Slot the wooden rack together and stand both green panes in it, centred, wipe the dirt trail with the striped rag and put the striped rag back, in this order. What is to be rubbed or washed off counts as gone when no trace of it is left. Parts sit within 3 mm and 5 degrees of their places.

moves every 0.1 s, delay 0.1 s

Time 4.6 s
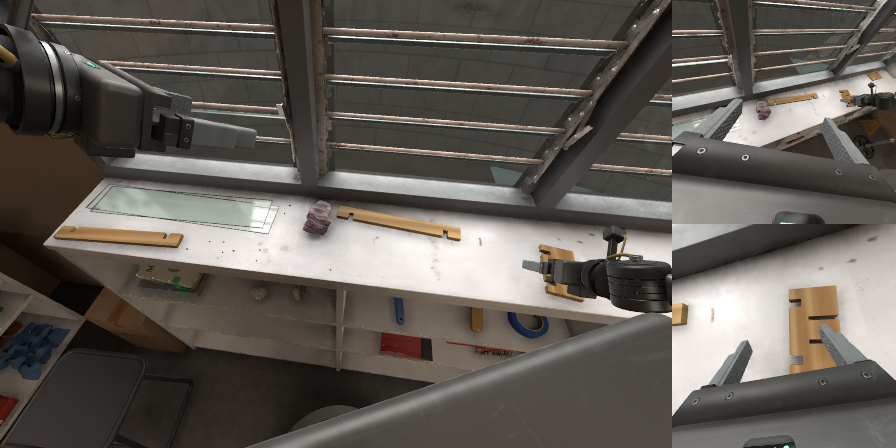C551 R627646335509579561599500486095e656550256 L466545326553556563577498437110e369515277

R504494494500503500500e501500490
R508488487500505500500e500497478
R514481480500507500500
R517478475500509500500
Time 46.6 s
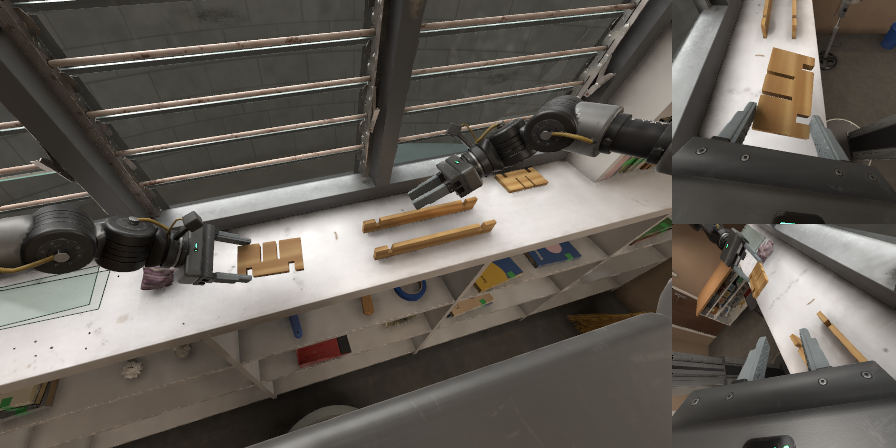C551 R541611358418553481508545589043e632554317 L456630333574562524513522403074e361560278

R477478501486511502500 L552480524521512500500
R485485501490507502500 L552480523521512500500
R492492501495504501500 L552481523521513500500
L553480524521513500500
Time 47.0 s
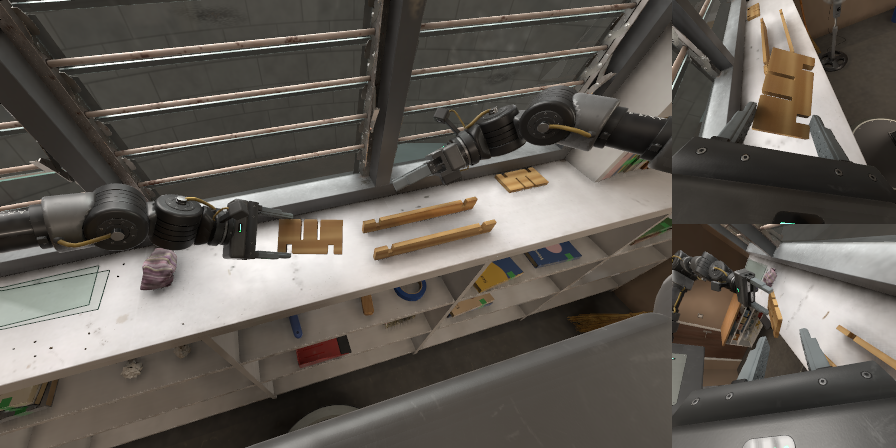C551 R531602359413547484520563575043e631554318 L478622343579555527496550413074e374561291

L550482523520512500500e537495526
L545483520518511500500e536495523
L534487515514508500500
L522491510509505500500
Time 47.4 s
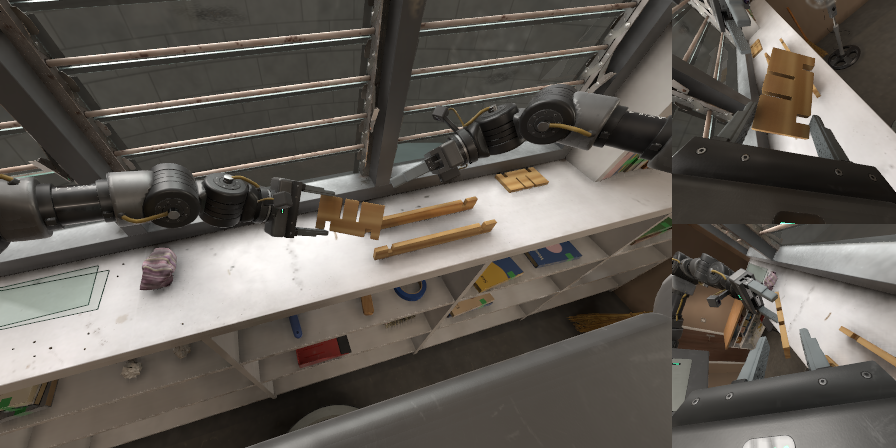C551 R530601359413547484521564574043e630554318 L499614352584547527481572433074e390559302

L510495505
L502498501502501500500
hold
hold
